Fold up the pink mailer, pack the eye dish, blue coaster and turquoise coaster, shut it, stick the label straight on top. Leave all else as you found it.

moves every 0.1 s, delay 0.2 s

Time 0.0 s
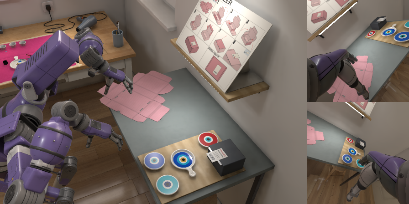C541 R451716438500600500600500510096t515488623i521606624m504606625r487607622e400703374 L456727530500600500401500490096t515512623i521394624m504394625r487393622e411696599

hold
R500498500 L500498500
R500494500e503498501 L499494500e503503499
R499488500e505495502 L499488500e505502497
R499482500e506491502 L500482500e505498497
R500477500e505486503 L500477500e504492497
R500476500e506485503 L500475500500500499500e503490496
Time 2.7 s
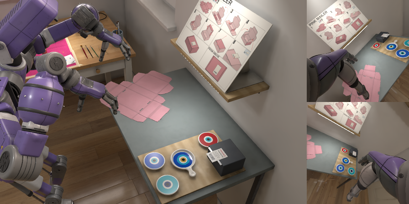C541 R451668438501600500599499510096t515488623i521606624m504606625r487607622e406666380 L455679530501600500401501490096t515512623i521394624m504394625r487393622e412666591

R501500500e501500502 L500501500e501504497
hold
L500499500
hold
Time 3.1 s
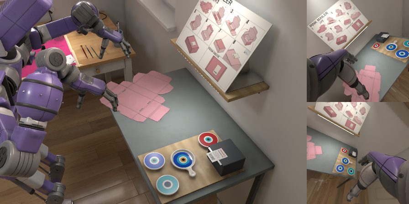C541 R451666438500600500600500510096t515488623i521606624m504606625r487607622e406665381 L456677530500600500401500490096t515512623i521394624m504394625r487393622e412666590

hold
B502498504
R500500500 B509493516
B518486534
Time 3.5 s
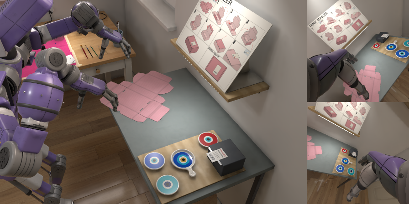C541 R451666438500600500600500510096t515488623i521606624m504606625r487607622e407665381 L456677530500600500401500490096t515512623i521394624m504394625r487393622e412666590

B528480551
B534475562
B539473570
B540472572
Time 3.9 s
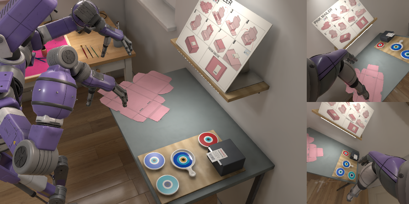C541 R464666445500600500598500520096t515488623i521606624m504606625r487607622e430665384 L459677536500600500402500480096t515512623i521394624m504394625r487393622e409666592

B537474566
B531478557
B524483544
B513490525
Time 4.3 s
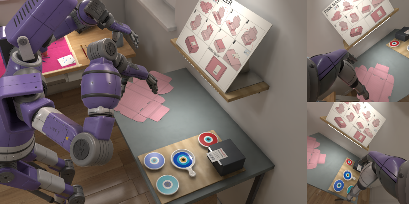C541 R488666461500600500592500539096t515488623i521606624m504606625r487607622e466665394 L466677550500600500408500461096t515512623i521394624m504394625r487393622e406666595

hold
hold
hold
hold
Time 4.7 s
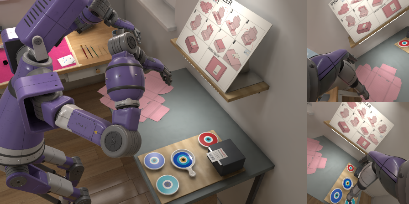C541 R495666467500600500589500545096t515488623i521606624m504606625r487607622e473665397 L467677554500600500411500455096t515512623i521394624m504394625r487393622e405666595

hold
hold
hold
hold
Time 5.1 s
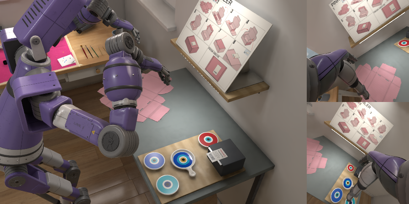C541 R495666467500600500590500544096t515488623i521606624m504606625r487607622e473665397 L467677554500600500411500455096t515512623i521394624m504394625r487393622e404666595

hold
hold
hold
Li498500500m500512501r500507501
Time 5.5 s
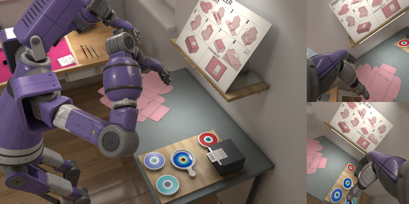C541 R495666467500600500590500544096t515488623i521606624m504606625r487607622e473665397 L467677554500600500411500455096t515512623i521394624m504394625r487393622e405666595

Li496500500m500543488r500533498
Li495500500m501558464r502561474
Lm502544455r502555453
Li498500500m502520465r505530450
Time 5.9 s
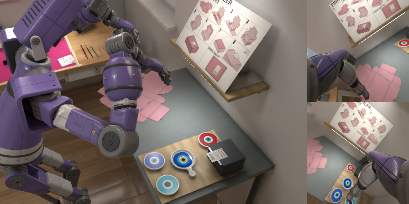C541 R495666467500600500590500544096t515488623i521606624m504606625r487607622e473665397 L467677554500600500411500455088t515512623i518395624m504424620r487416622e405666595

Lm501505485r502507473
Lm500502493r500502491
Lm500500495r500500495
Lm500500497
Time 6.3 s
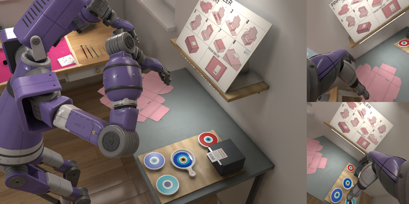C541 R495666467500600500590500545096t515488623i521606624m504606625r487607622e473665397 L467677554500600500411500455072t515512623i516395624m506456578r490460570e405666595

L501502499
L503505498499501500500
L505509496499503499500e502511499
L506512494498504498500e502517498
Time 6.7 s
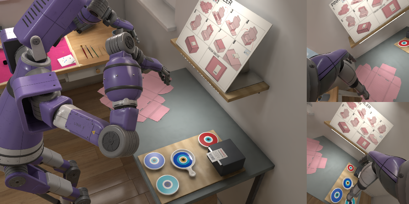C541 R495666467500600500590500545096t515488623i521606624m504606625r487607622e473665397 L467678554500600500411500455072t515512623i515394624m506456575r490460566e405667595

L508516492498505498500e503521497
L509519490497506498500e503524496
L510524489497507497500e502529495
L510526487496507496500e500534494
